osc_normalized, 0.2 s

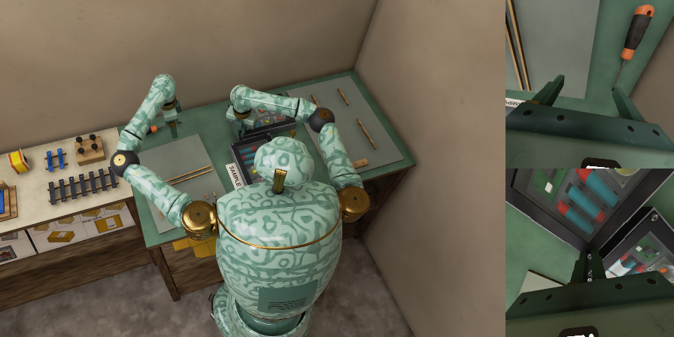R 575 54 855, 0 1 -100, -46 -89 -1, 8. L 599 320 908, 0 0 -100, 98 21 0, 90. Base. Camera -387 210 2138, 52 -12 -85, -14 -99 5

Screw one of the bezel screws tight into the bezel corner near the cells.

[-0.006, 0.004, 0.000, -0.003, 0.013, -0.711, 0.86, 0.000, 0.000, 0.000, 0.000, 0.000, 0.000, -0.64, 0.000, 0.000, 0.000]
